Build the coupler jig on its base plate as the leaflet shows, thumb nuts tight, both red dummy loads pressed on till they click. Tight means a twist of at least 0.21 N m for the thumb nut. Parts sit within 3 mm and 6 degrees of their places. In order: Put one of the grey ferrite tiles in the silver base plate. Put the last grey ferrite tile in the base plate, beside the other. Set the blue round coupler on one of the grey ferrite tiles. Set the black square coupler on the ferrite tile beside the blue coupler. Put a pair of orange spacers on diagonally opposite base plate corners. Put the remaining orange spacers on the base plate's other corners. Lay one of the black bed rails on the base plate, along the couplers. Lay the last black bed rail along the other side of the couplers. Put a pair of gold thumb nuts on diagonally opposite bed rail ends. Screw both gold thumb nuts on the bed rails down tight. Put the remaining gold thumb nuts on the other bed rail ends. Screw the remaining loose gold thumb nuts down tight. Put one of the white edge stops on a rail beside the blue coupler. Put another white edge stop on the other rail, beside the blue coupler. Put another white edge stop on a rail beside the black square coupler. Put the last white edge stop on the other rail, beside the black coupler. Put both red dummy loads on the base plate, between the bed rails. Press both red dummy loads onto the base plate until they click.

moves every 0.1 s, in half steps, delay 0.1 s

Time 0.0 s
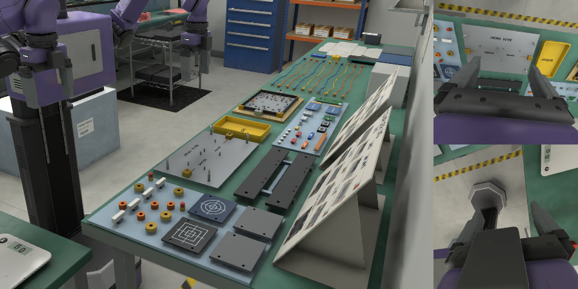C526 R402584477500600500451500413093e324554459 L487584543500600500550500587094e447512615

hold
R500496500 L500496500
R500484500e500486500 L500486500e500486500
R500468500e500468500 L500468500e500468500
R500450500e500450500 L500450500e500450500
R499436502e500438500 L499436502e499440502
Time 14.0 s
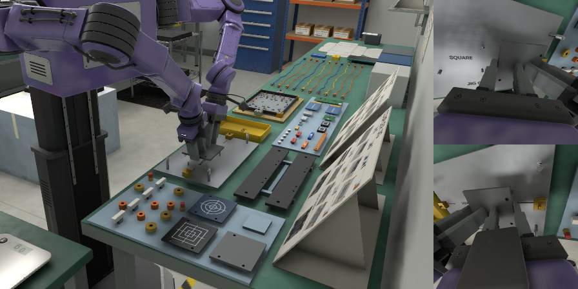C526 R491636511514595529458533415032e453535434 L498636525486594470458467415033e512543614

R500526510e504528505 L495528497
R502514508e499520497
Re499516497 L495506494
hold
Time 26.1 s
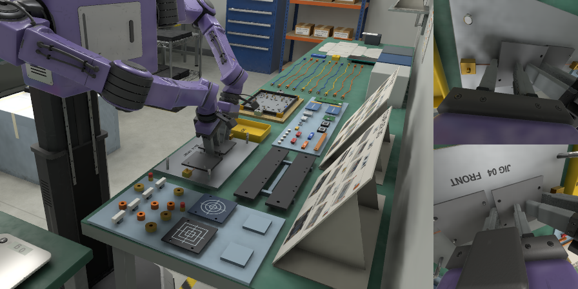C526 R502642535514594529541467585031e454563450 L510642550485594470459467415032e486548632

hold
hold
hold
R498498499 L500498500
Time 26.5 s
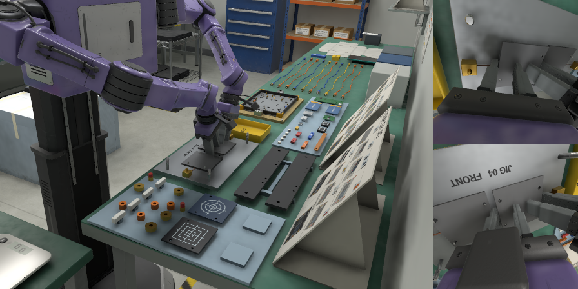C526 R502642535515594530541466585030e454564450 L510643550485594469459466415031e486548632

R497498498
R496494495 L501494503
R496490495 L501490503
R497484493 L501482503
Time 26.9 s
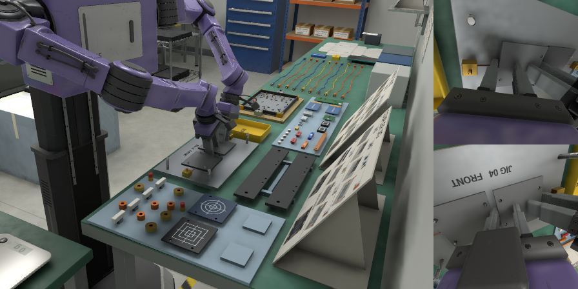C526 R502642535515594531541466585029e454563449 L510642550485594469459465415030e485548632

R498476492 L499476502
R497462486 L499464494502496501500
R496452481e500476471 L499454487502488504500
R495446465e494470452 L498450467505470511500
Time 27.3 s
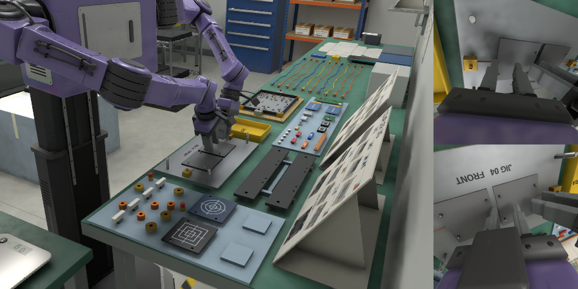C526 R501637533515594531541466585029e455560446 L510637550485594469461466415030e483548633

R493450444e487474438 L498454447507448517500
R494462418e479474425 L498468421512424525500
R494476399e470480416 L498482401516404533500
R497488384e459486408 L497492388518392537500
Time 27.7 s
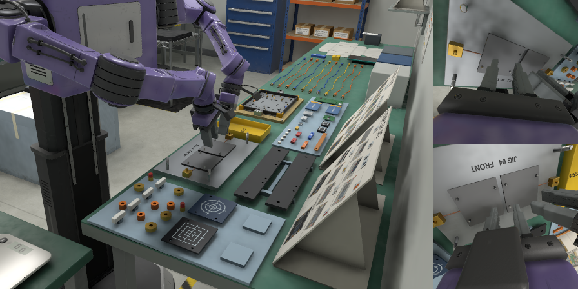C526 R500630522515594531541466585029e452556435 L509631540485594469496468405030e492547629

R498496377e452490408 L497496384517384539500
R497500374e446494412 L496498383517382539500
R497500374e443492417 L496498383517382539500
R494500375e440492422 L495498380519382540500
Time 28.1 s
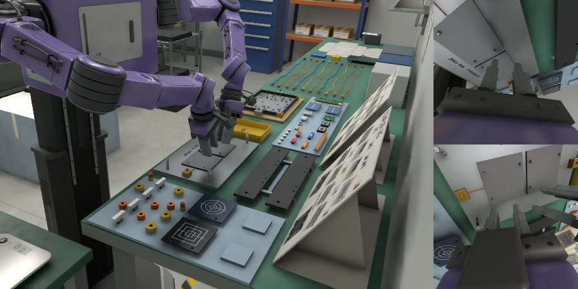C526 R500630503515594531541466585029e444555421 L509631522485594469558483420030e513541613

R497500374e436492427 L497498381519382540500
R497500374e436494434 L498500380519380540500
R497500374e432492436 L498500380517380539500
R495500373e434496445 L498500380517380539500
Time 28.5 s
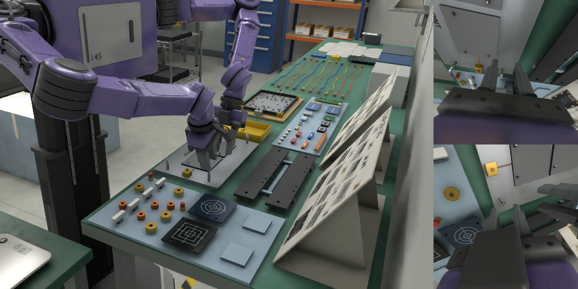C526 R499630483515594531541466585029e434554410 L508631503485594470595506471030e526537592

R495500373500502500500 L497498381517380539500
R497500374 L495498380517380539500e526494374
R499502375 L497498381517382539500e515500379
R499504382 L499500382517384539500e507504384
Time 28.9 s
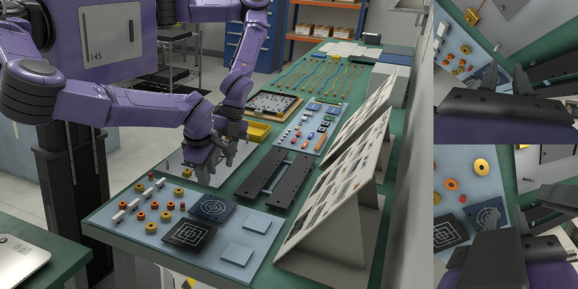C526 R498629463515594531541466584029e423553403 L508631484485594470590525535030e531536572

R498510394 L500504388517390536500e500502388
R499518417 L498512404513404531500e497504403
R501532442 L497522423510424524500e494514421
R505540472 L498532450506450516500e494520445
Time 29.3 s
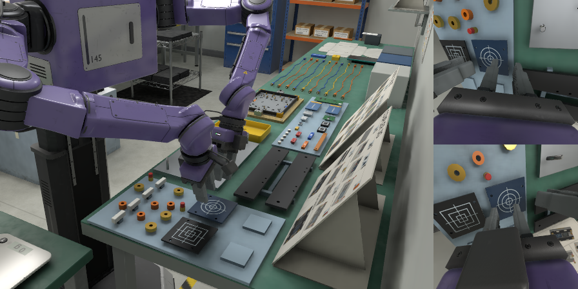C526 R498632449515594531541465584029e417554400 L507632468485594470554533578030e531537555

R505544493 L501540474503470509500
R505536503 L502536489
R504524505 L504528498
R502514504 L500516500
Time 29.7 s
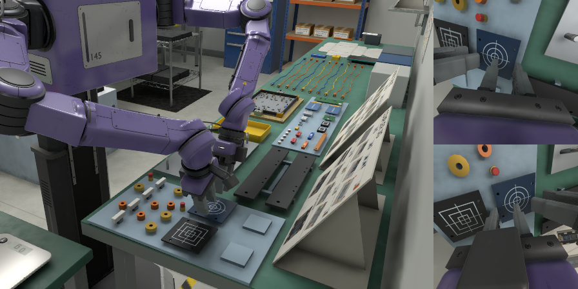C526 R499638448515594531541466584029e418556401 L507638465485594469541534584030e530540550

hold
hold
hold
R497506501 L502506501
R496510499 L501510503
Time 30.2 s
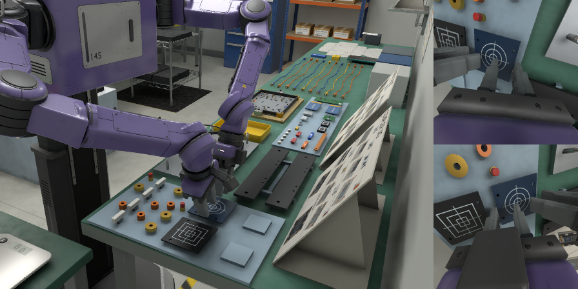C526 R499639448515594531541466584029e419557401 L507639465485594469542534584030e530540550

R496520499 L501518503
R498524499 L499524502
R499524502 L498524499
R502520504 L499520494
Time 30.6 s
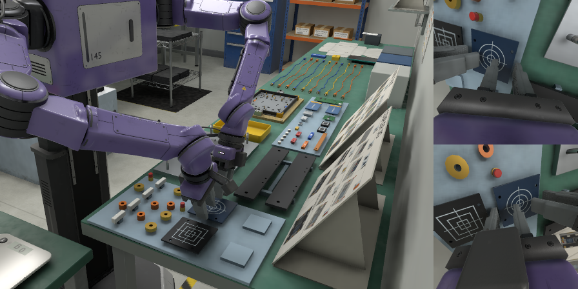C526 R498642448515594531541466584029e419558402 L507642465485594469541534584030e529542549

R505512511 L495512489
R507506515 L493506485
R505498513e505506503 L494498488
R503490509 L496490492
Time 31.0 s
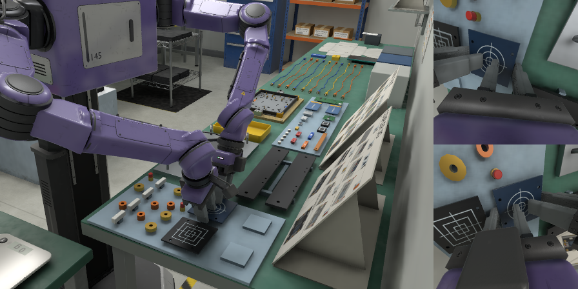C526 R499644449515594530542466584031e420559403 L506644464485594470542534584032e529543547

R503476507 L497476493
R502462508 L496462495
R502448508 L495446497e506474516
R500440514 L495438504
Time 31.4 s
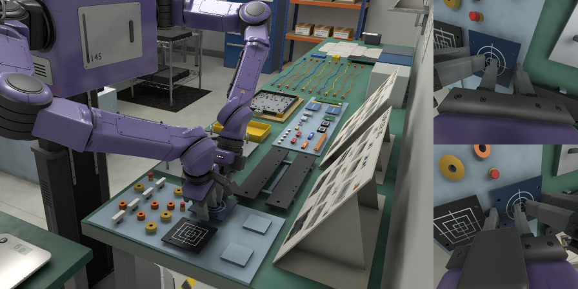C526 R499642449515594530542467585031e420558402 L507642464485594470542533585032e529541547

R500440529 L493440517
R497448547e508478498 L491448535
R492462572e514490505 L488462560
R489474594 L483476581
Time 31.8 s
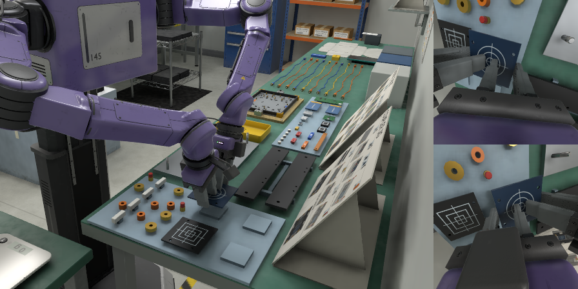C526 R499632453515594530542467585031e420553401 L506632467486594470542533585032e530535554

R485486613 L480486600
R484492625 L479494612e499492607
R484496630 L477496618
R482496631 L479498619
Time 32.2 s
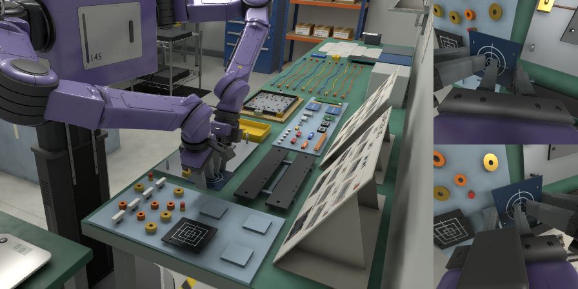C526 R497630466515594529542467585031e424552403 L504630481486594470542533585032e531532565

R482498631e558510547 L477498618
R481498630e557512551 L477498618
R481498630e558514557 L476498619e453520642
R481498630503498499500e559514563 L477500618
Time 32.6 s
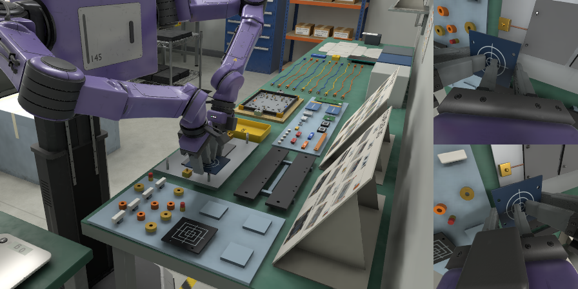C526 R494630488515594529542467585031e435553412 L501630502486594470542533584032e527533590

R482504621 L478504609
R484510608 L480512596
R487522586 L483522574
R490532564 L486534551
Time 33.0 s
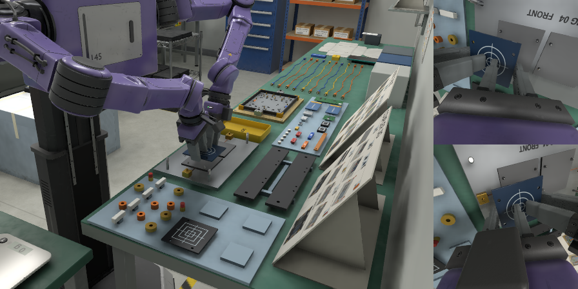C526 R492631504514595529541467585031e442555419 L499631518485594470542534584032e518538607

R494540540 L491540528
R499540523e502532518 L493542510499498502500
R501534513 L497534501
R502524508 L498524496
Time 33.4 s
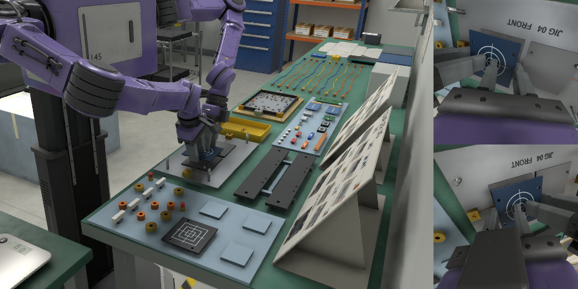C526 R491637511514595529541467585032e445559425 L498637525485594470542533585033e514541612

L496512495
hold
hold
hold
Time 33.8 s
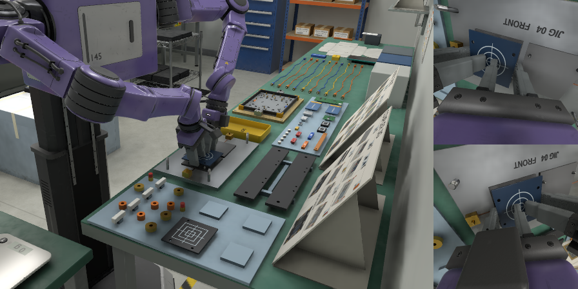C526 R491639511514594529541467585032e445560426 L498640526485594470541533585033e515541611

R500502507 L496500495
R498504506 L495502494
R498506506 L495506494
R500506507 L495508494
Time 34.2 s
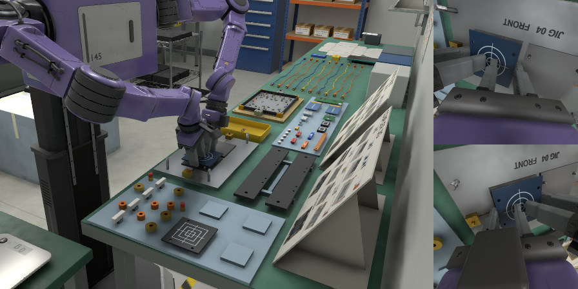C526 R491640511514594529541467585032e445561426 L498640526485594470541533585033e515541610

R501508506 L496508495
R501508506 L496508495
R501506503 L498506496
R499504502 L498504499
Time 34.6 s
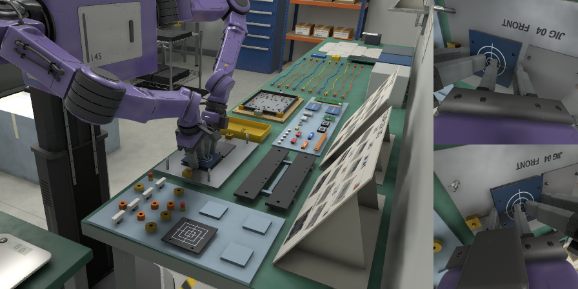C526 R491642511514594530541467585031e445561426 L498642526486594470541533585032e516541609

R497504501 L500502500
R497502501 L501502503
hold
R498500499
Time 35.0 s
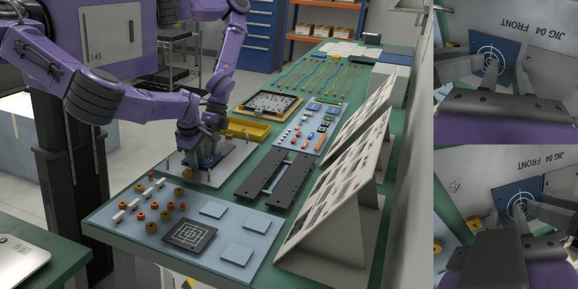C526 R490642511515594530541466585030e444562425 L498642526485594470541534585030e516541610

hold
hold
R500500500
hold
hold
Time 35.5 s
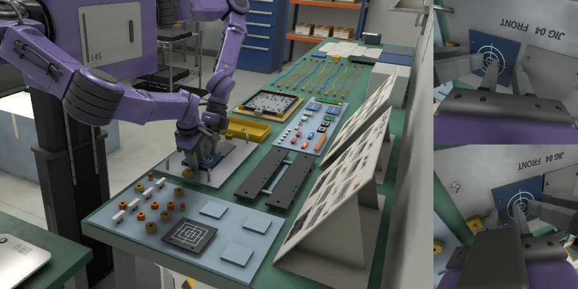C526 R490642511515594531541466585030e444562425 L498642526485594469541534585030e516541610

R500498500
R498498499 L501500503
R499494497 L501496503
R498492496 L502492504
R499486494 L502484504
R497480493 L503478507
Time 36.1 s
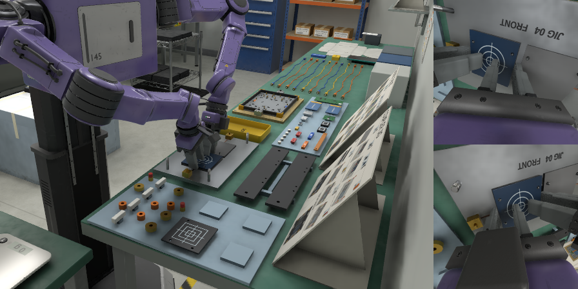C526 R490641510515594531541466585029e444561424 L498642526485594469541534585030e514541612

R498466489e494484484 L504466505
R495452482e489476473 L503454502
R493446464 L504446488
R491448443 L503448468
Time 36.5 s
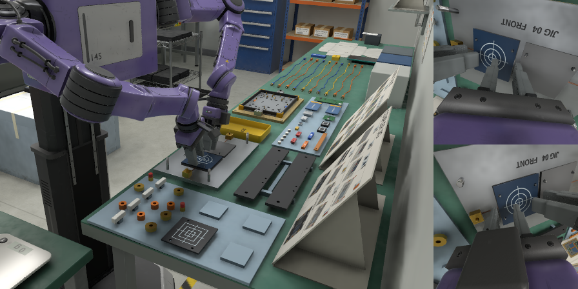C526 R490636509515594531541466585029e443558421 L499636527485594469541534585030e509542617

R492460417 L503460436
R494476396e442476433 L502476409
R495490380e428486428 L499488385e601450353
R495498373e420490430 L496496376
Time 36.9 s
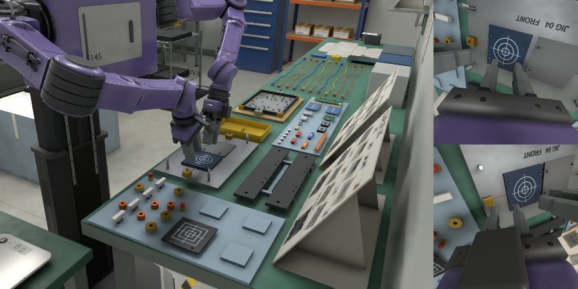C526 R488630496515594530541466585029e435553411 L499630518485594470541534585030e520536603

R494500372e419490437 L492498371
R495500373e419492444 L490498369
R495500373 L490498369
R496500371 L493500369
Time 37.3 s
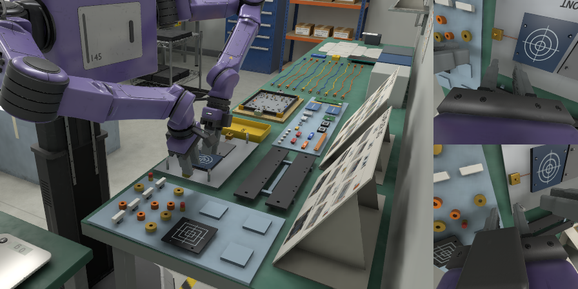C526 R487630476515594531541466585029e422551402 L498630498485594470541533585030e530532579

R496500371 L493500369
R495500370e427492469 L496500368e502508377
R495500370e431496474 L496498368e494514382
R495500370500502500500e435498477 L495498370e489518386
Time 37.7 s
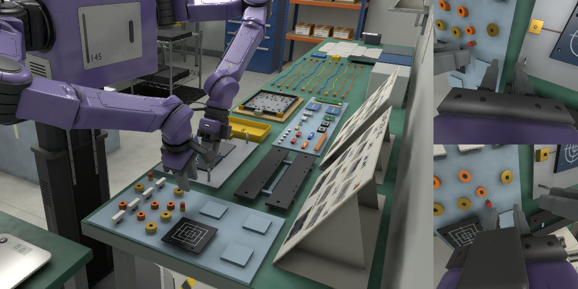C526 R487630456515594531541466585029e410550396 L497630478485594470541534585030e531533558

R495500373e444496483 L495498370e480520389
R495500373e450498488 L496500371498500499500e472524396
R498502377 L497502374e470528402
R497506384 L497506381e467536407
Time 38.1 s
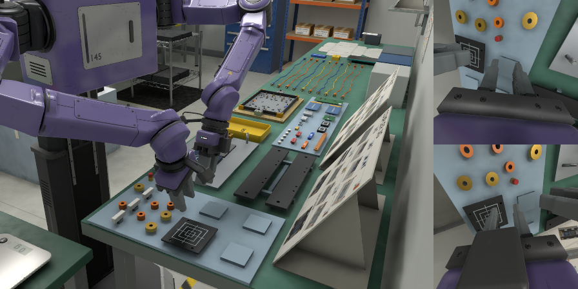C526 R486630436515594531541466584029e402550394 L496630457485594470541534585030e527536541

R499518407 L496516397
R501528432 L496528417
R502538462 L495538443
R504542488 L498544464
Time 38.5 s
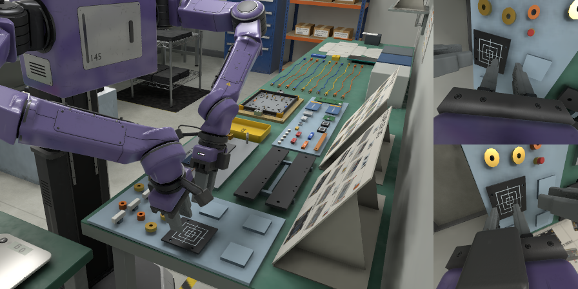C526 R485632421515594531541465584029e400551394 L495632441485594470541534585030e522542529

R504538501 L499540480
R504530505 L500532490
R504518505
hold
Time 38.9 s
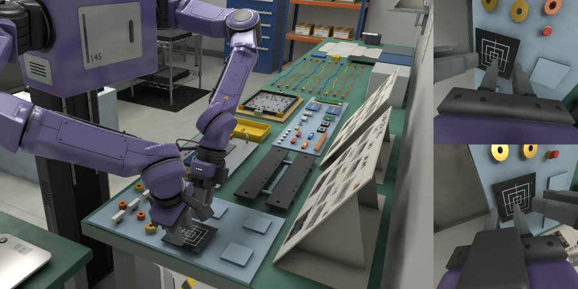C526 R486638421515594531542466584029e402553395 L494638438485594469541534585030e519546526

hold
hold
R497504501 L497506501500502500500
R494510501 L496510502
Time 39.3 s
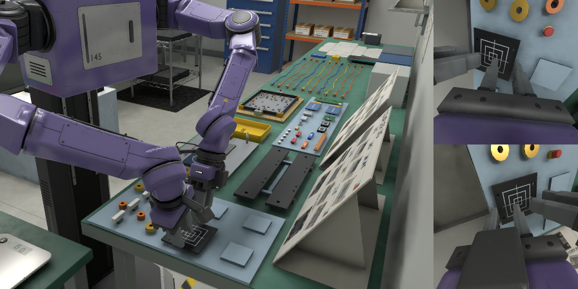C526 R486639421515594531542466584029e402553395 L494639438485594469541534584030e519546526

R494518501 L496520502
R496524502 L497524501
R501524503 L498524499
R502520504 L498520496
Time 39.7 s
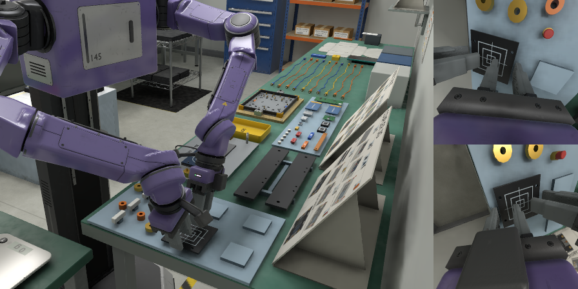C526 R485642421515594531542466584029e402554395 L494642438485594469542534584030e519548525

R505512511 L497512491e493518493
R505506513 L495506487
R505498513 L494498488
R503488509 L496488492
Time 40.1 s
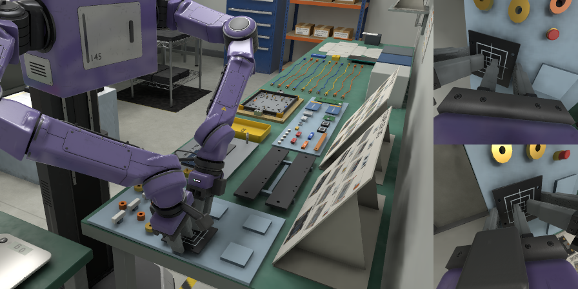C526 R486644422515594530542466584031e403555395 L493644437485594470542533584032e518550524

R504474508 L495474494
R503460507e491490496 L496460495
R502448511 L497446498
R503438517 L498438503
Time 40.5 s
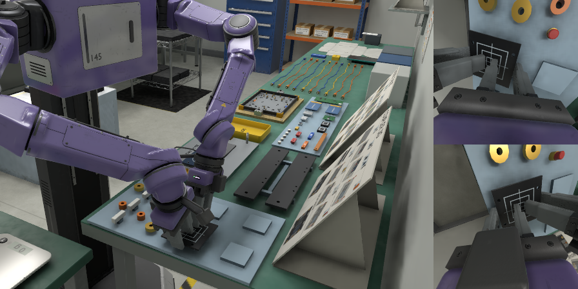C526 R486639422515594530542467585031e402553395 L494639436486594470542533584032e518546524

R504442532 L499440519e521462529
R509448550 L501448537
R513464577 L505464564
R517476599 L507476588
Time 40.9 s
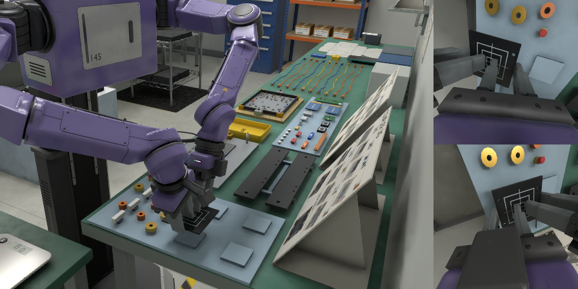C526 R486632426515594530542467584031e401551394 L494632440486594470542533585032e521542527

R518486619 L509488606e537466587
R519492627 L511492614e537474598
R518494632e558508521 L512496620e533480608
R517498633e565510525 L511498622e527482609
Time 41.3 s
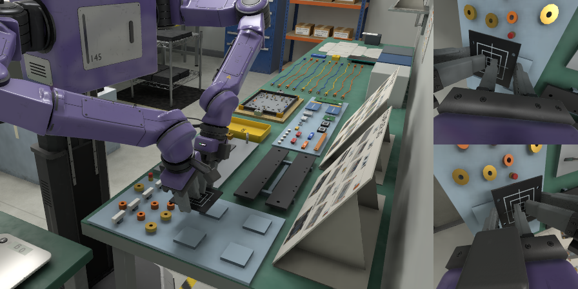C526 R489630442515594529542467585032e407549395 L496630457486594470542533584032e527536540

R516498635e569512530 L511500622e521486614
R516498635e574510537 L511500622
R517498633e575506539 L511498622
R518498636e579508547 L512498623
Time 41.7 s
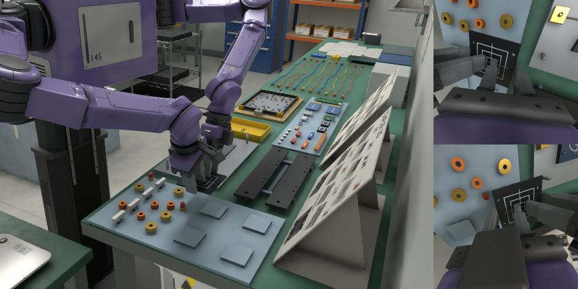C526 R492630464515594529542467585031e421550401 L499630478486594470542533584032e531533562

R518498636e580506553 L512498623
R518496636e580510560 L512498623
R517496633e578510566 L512498623
R517496633e575512571 L511498622499498502500
